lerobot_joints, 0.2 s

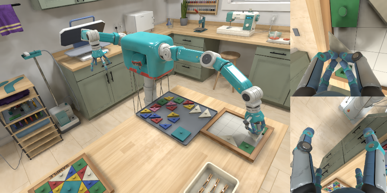R joints 106 35 -69 89 109 -98 -11, 417 -40 297, 0 0 -100, 0 100 0, 126, tips 0 -73 123, 72 0 123, 0 72 123, -72 0 123. L joints 8 100 -71 37 -36 49 -115, 119 927 67, 1 32 -95, 68 -70 -23, 10, tips 0 11 122, 11 0 122, 0 -12 123, -12 0 122. Torso joints 515. Base. Camera 922 1034 766, -53 -64 -56, -73 68 -10
{"right_j1.pos": 105.5, "right_j2.pos": 34.8, "right_j3.pos": -69.4, "right_j4.pos": 89.1, "right_j5.pos": 109.1, "right_j6.pos": -97.8, "right_j7.pos": -11.2, "right_grip.pos": 100, "right_thumb_x.pos": 0.0, "right_thumb_y.pos": -72.6, "right_thumb_z.pos": 123.2, "right_index_x.pos": 72.4, "right_index_y.pos": 0.0, "right_index_z.pos": 123.3, "right_middle_x.pos": 0.0, "right_middle_y.pos": 72.4, "right_middle_z.pos": 123.3, "right_ring_x.pos": -72.4, "right_ring_y.pos": 0.0, "right_ring_z.pos": 123.3, "left_j1.pos": 8.5, "left_j2.pos": 99.7, "left_j3.pos": -71.3, "left_j4.pos": 37.1, "left_j5.pos": -35.7, "left_j6.pos": 49.1, "left_j7.pos": -115.1, "left_grip.pos": 8, "left_thumb_x.pos": 0.0, "left_thumb_y.pos": 11.1, "left_thumb_z.pos": 122.5, "left_index_x.pos": 11.1, "left_index_y.pos": 0.0, "left_index_z.pos": 122.2, "left_middle_x.pos": 0.0, "left_middle_y.pos": -11.9, "left_middle_z.pos": 122.7, "left_ring_x.pos": -12.0, "left_ring_y.pos": 0.0, "left_ring_z.pos": 122.3, "t1.pos": 515.0, "forward.pos": 0.0, "left.pos": 0.0, "turn_left.pos": 0.0}

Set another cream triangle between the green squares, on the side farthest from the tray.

{"right_j1.pos": 105.5, "right_j2.pos": 34.8, "right_j3.pos": -69.4, "right_j4.pos": 89.1, "right_j5.pos": 109.1, "right_j6.pos": -97.8, "right_j7.pos": -11.2, "right_grip.pos": 100, "right_thumb_x.pos": 0.0, "right_thumb_y.pos": -72.5, "right_thumb_z.pos": 123.2, "right_index_x.pos": 72.3, "right_index_y.pos": 0.0, "right_index_z.pos": 123.3, "right_middle_x.pos": 0.0, "right_middle_y.pos": 72.3, "right_middle_z.pos": 123.3, "right_ring_x.pos": -72.3, "right_ring_y.pos": 0.0, "right_ring_z.pos": 123.3, "left_j1.pos": 8.4, "left_j2.pos": 100.1, "left_j3.pos": -71.6, "left_j4.pos": 38.6, "left_j5.pos": -36.2, "left_j6.pos": 47.5, "left_j7.pos": -113.6, "left_grip.pos": 0, "left_thumb_x.pos": 0.0, "left_thumb_y.pos": 5.1, "left_thumb_z.pos": 119.5, "left_index_x.pos": 5.1, "left_index_y.pos": 1.0, "left_index_z.pos": 119.2, "left_middle_x.pos": 0.0, "left_middle_y.pos": -3.9, "left_middle_z.pos": 118.6, "left_ring_x.pos": -5.0, "left_ring_y.pos": 1.0, "left_ring_z.pos": 119.3, "t1.pos": 515.0, "forward.pos": -0.1, "left.pos": 0.0, "turn_left.pos": 0.0}
